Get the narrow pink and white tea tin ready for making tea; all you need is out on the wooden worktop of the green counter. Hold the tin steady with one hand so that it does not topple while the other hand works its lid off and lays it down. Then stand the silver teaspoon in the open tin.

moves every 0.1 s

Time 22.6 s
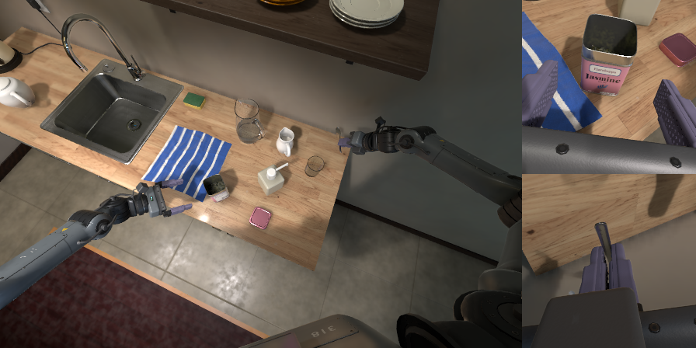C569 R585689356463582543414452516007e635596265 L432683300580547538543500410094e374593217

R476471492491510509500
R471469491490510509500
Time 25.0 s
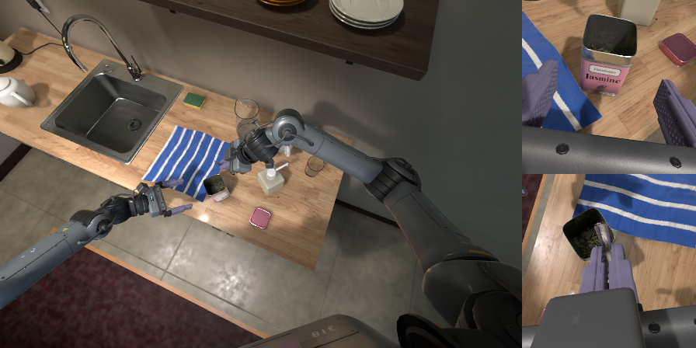C569 R466660317439579508500490600007e577618288 L432684300580547538543500410094e374593217

R454506485492506502500
R464506488494505502500
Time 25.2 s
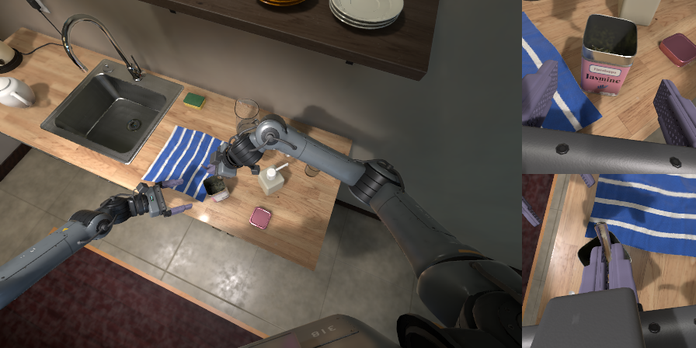C569 R456661314438578506505496600007e568620287 L432684300580547538543500410094e374593217

R475503492496503502500
R489503496
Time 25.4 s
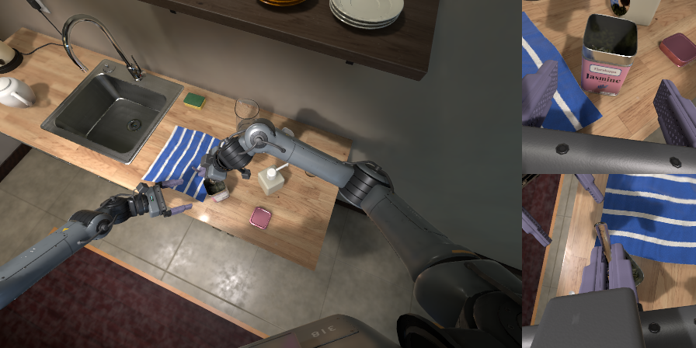C569 R449658314437578505507500600007e563616289 L431679303580547538543500410094e373589220

R496500499
hold
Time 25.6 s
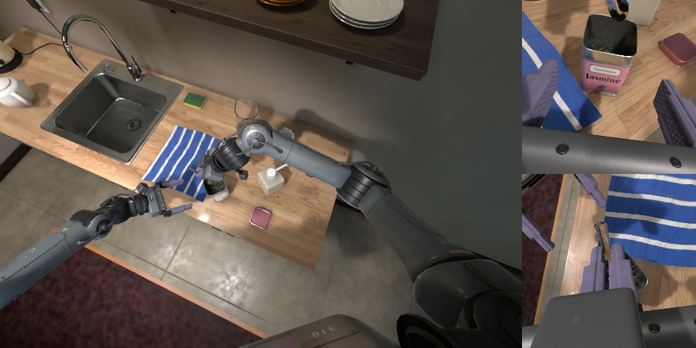C569 R449663312437577505508500600007e563621286 L432684300580547538543500410094e374593217

hold
R500511500500501500500
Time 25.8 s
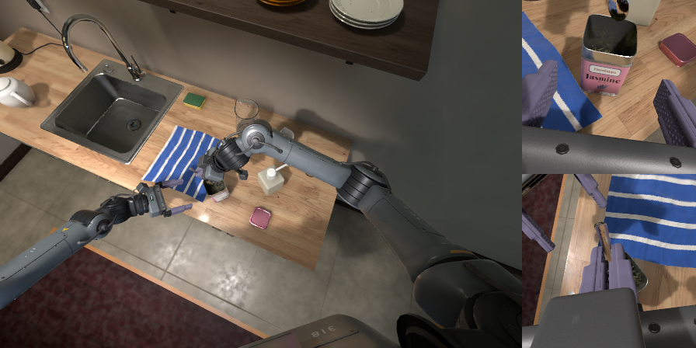C569 R449662311437577505508500600007e563621286 L432684300580547538543500410094e374593217

R500523500
R499533499
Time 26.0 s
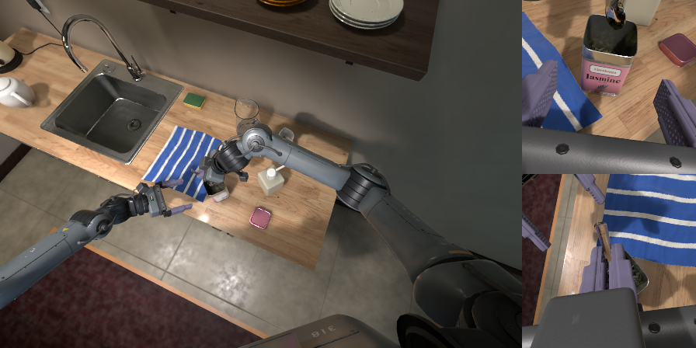C569 R449667311437577505508500600007e563622285 L432684300580547538543500410094e374593217

R499537500500500499500
R499536500
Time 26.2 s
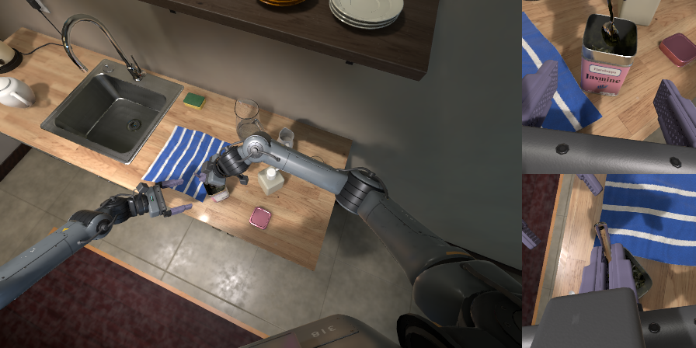C569 R448673312437578505508500600007e563624283 L432684300580547538543500410094e374593217

R499532500
R499525501e498503497
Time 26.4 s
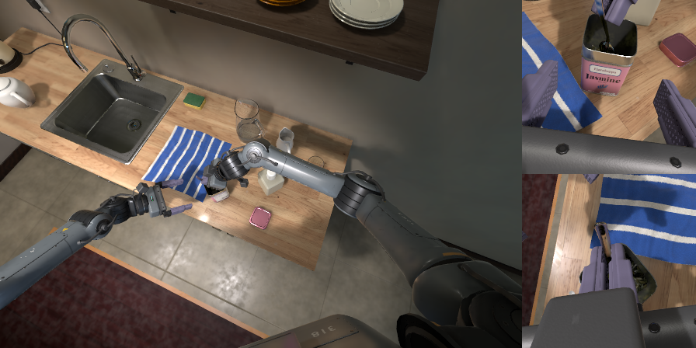C569 R448683311438578505508500600007e562626281 L432684300580547538543500410094e374593217

R500517501
R500512501
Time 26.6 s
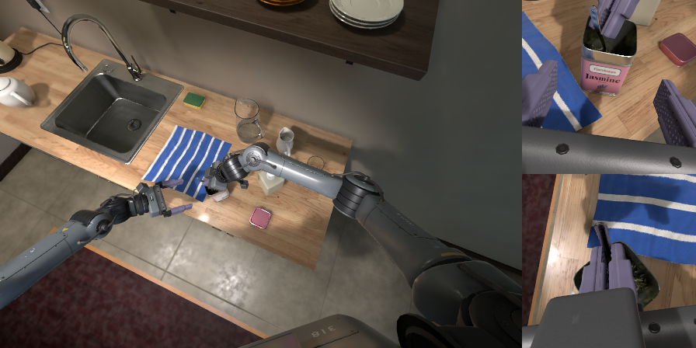C569 R448687312438578505508500600007e561626281 L432684300580547538543500410094e374593217

R500510499
R500506499
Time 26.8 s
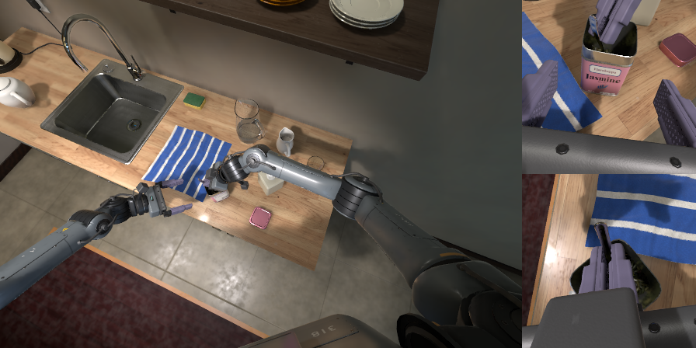C569 R448689312438578505508500600007e561627280 L432684300580547538543500410094e374593217

hold
hold
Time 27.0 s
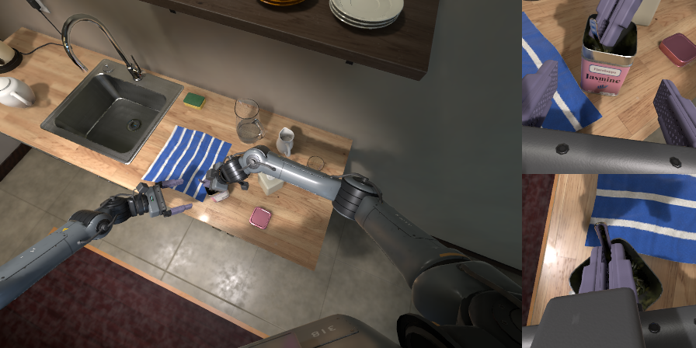C569 R448690312438578505508500600007e561627280 L432684300580547538543500410094e374593217

hold
hold
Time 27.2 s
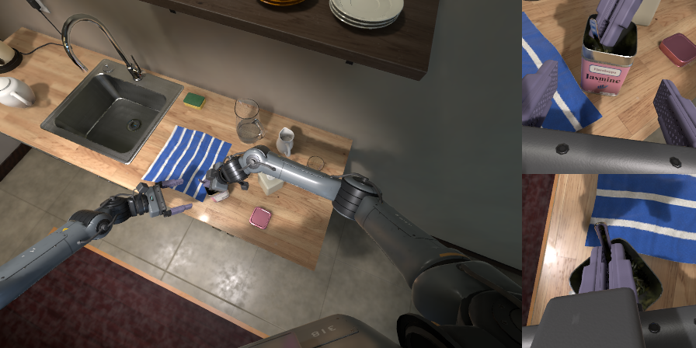C569 R448690312438578505508500600007e561627280 L432684300580547538543500410094e374593217

R500500500500500500513
hold
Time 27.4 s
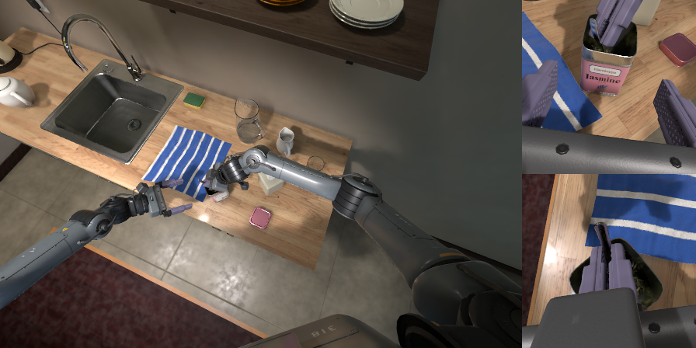C569 R448690312438578505508500600007e561627280 L432684300580547538543500410094e374593217

hold
hold
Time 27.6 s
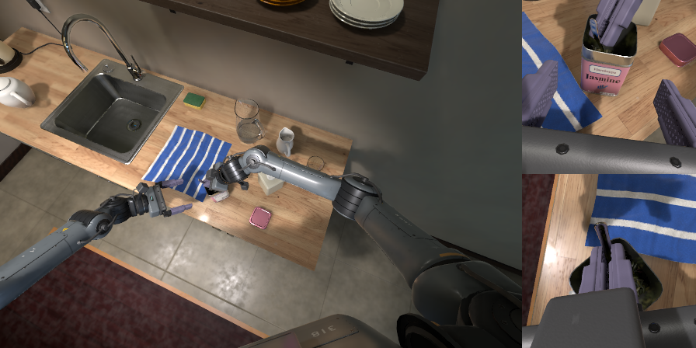C569 R448690312438578505508500600007e561627280 L432684300580547538543500410094e374593217

hold
hold
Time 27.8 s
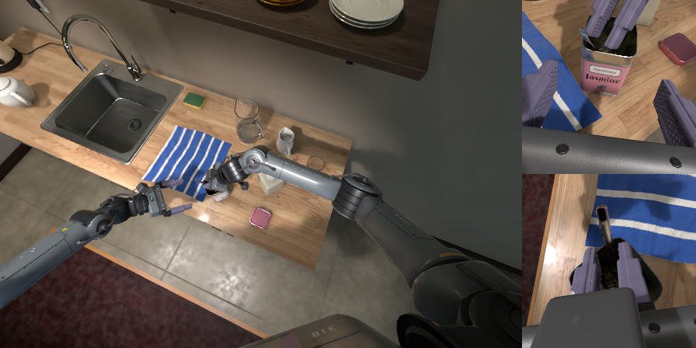C569 R448690312438578505508500600020e561627280 L432684300580547538543500410094e374593217

hold
R504495500
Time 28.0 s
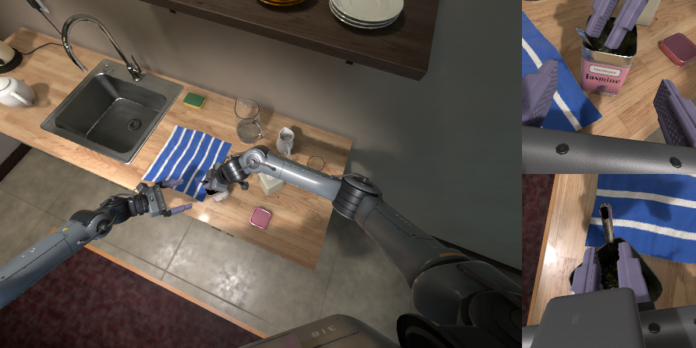C569 R448690312438578505508500600020e561627280 L432684300580547538543500410094e374593217

R510488499
R518483499
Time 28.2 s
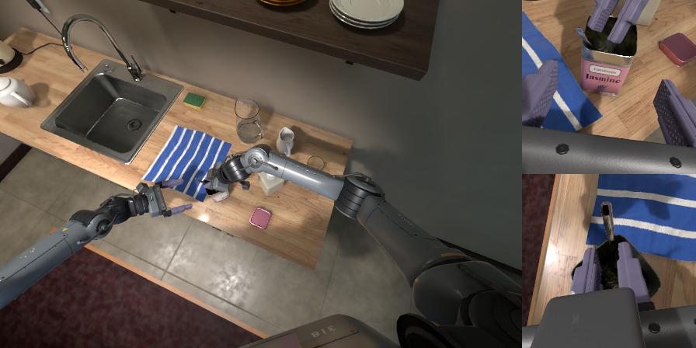C569 R450687311438578505508500600020e563627281 L432684300580547538543500410094e374593217

R524480498500500500540
R531478498500500500540
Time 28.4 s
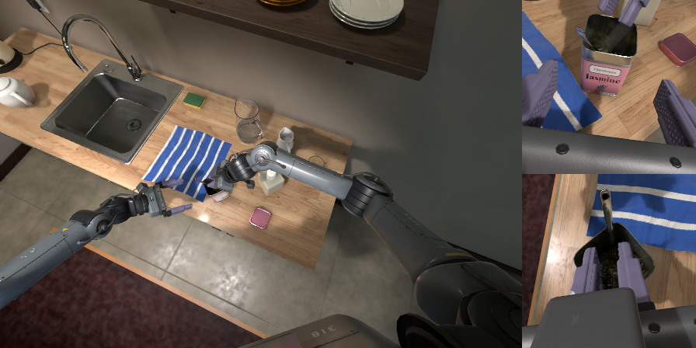C569 R455683311438578505509500600020e569626281 L432684300580547538543500410094e374593217

R536479498500500500540
R531484498499500500540
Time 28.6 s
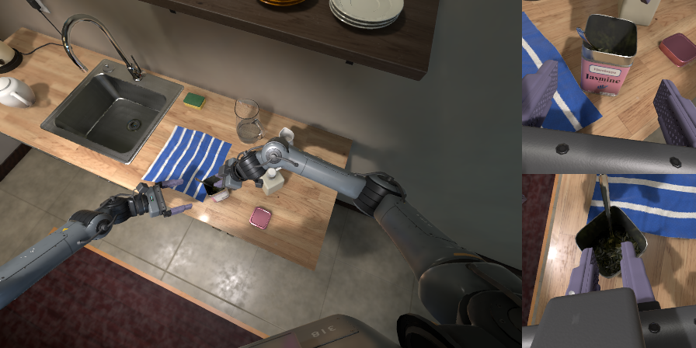C569 R461679311438578506509500600025e577626281 L432684300580547538543500410094e374593217

R521489498499500500538
R510494499
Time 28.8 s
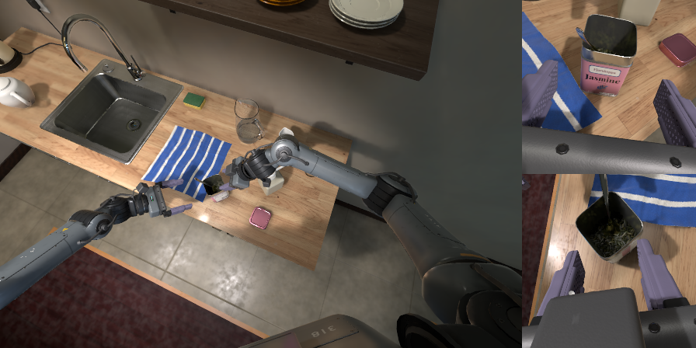C569 R468675310438578505509500600061e582625281 L432684300580547538543500410094e374593217

hold
R500500499
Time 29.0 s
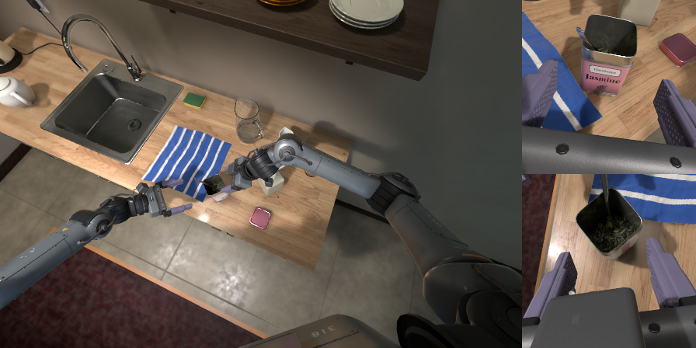C569 R469675310438578505509500600071e582625281 L432684300580547538543500410094e374593217

hold
R500500500
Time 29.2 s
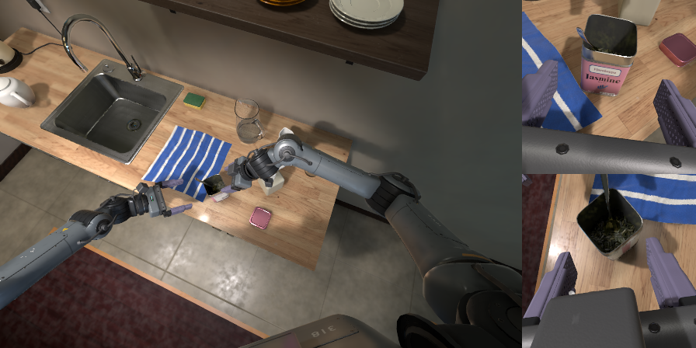C569 R469675310438578505509500600071e583625281 L432684300580547538543500410094e374593217

hold
hold
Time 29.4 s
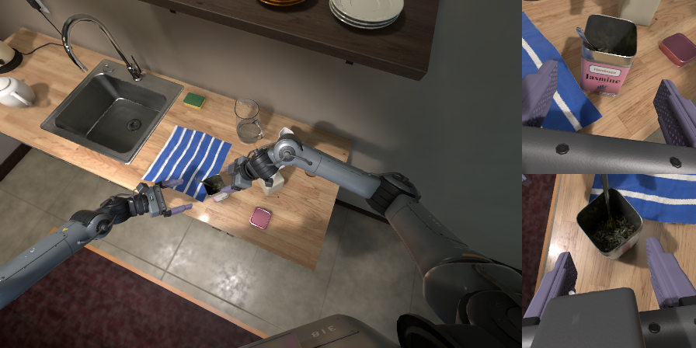C569 R469675310438578505509501600071e583625281 L432684300580547538543500410094e374593217

hold
hold
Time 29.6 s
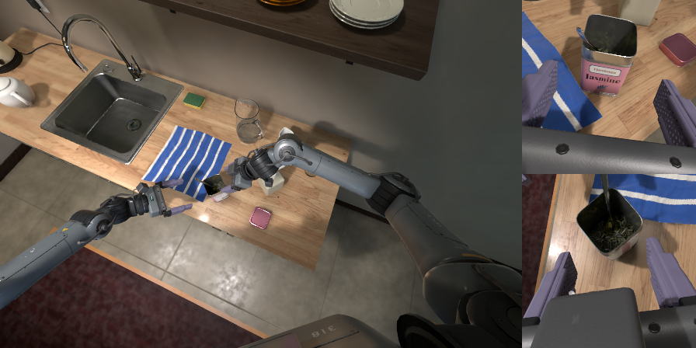C569 R469675310438578505509501600071e582625281 L432684300580547538543500410094e374593217

hold
hold
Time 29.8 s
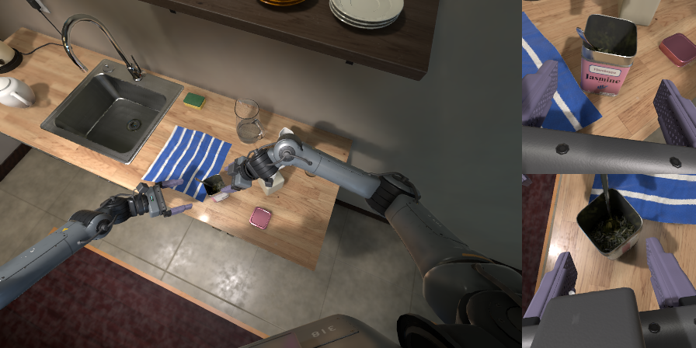C569 R469675310438578505509501600071e582625281 L432684300580547538543500410094e374593217

hold
hold
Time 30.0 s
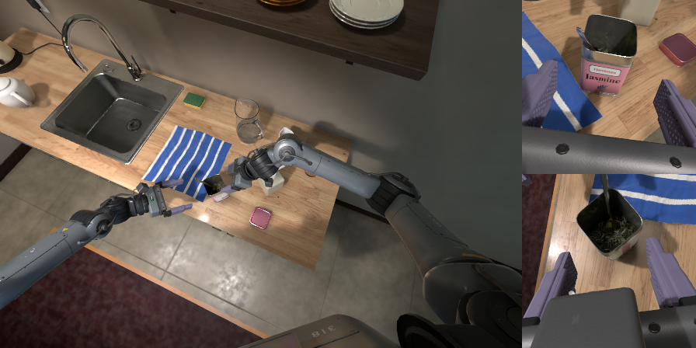C569 R469675310438578505509501600071e582625281 L432684300580547538543500410094e374593217

hold
hold
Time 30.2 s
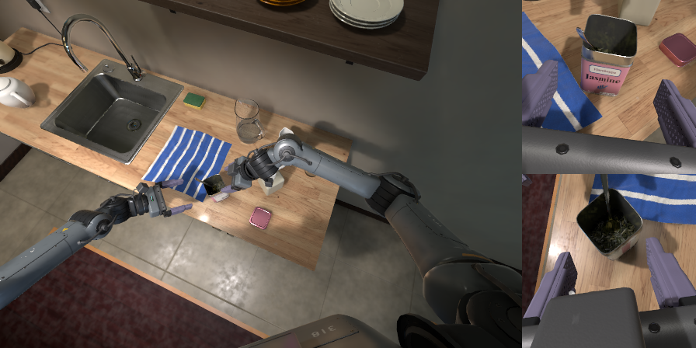C569 R469675310438578505509501600071e582625281 L432684300580547538543500410094e374593217

hold
hold
